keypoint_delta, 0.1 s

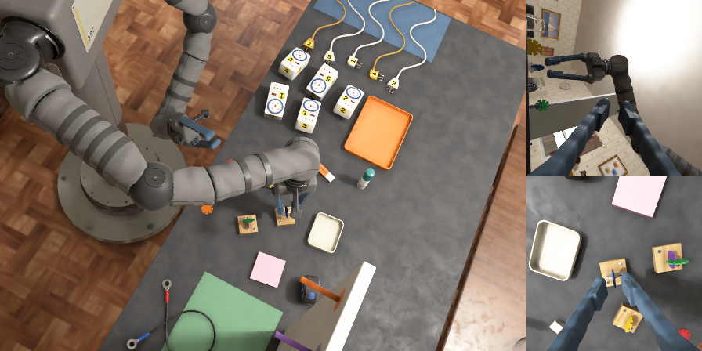R 191 1311 468, 2 99 -11, -99 0 -14, 22. L -18 1295 649, 57 -64 -51, -48 -77 43, 14. Camera 1390, 9 92 39, 100 -9 0

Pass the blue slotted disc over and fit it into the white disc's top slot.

R500461501500500500500500500 L500500500500500500500500500
